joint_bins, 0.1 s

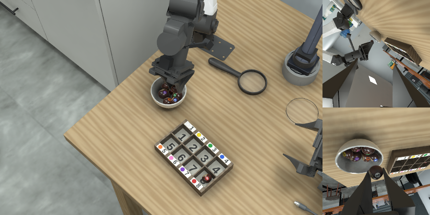R joints 15 -26 137 39 92 15, 294 -231 82, 51 10 -85, -2 99 10, 27. L joints 11 -13 141 16 20 -22, 274 103 117, 3 -96 -27, 86 16 -48, 75. Camera 819 168 1093, -38 -34 -86, -60 80 -4

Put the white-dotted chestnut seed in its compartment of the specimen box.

133 137 123 122 126 120 85 128 128 128 128 128 128 255
